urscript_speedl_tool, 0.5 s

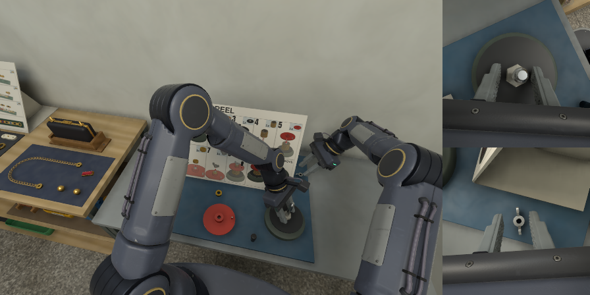R 321 661 475, -49 87 -7, -14 0 99, 34. L 216 662 294, 37 86 -34, -67 0 -74, 40. Base. Camera 728, 0 75 66, 100 0 0

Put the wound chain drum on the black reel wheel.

speedl(in_tool([0.000, 0.000, 0.000, 0.00, 0.00, 0.00]), a=5) # right
rq_move(177) # right
speedl(in_tool([-0.070, 0.030, -0.137, 0.20, 0.00, -0.35]), a=5) # left
rq_move(162) # left
set_base([0.000, 0.000, 0.000])
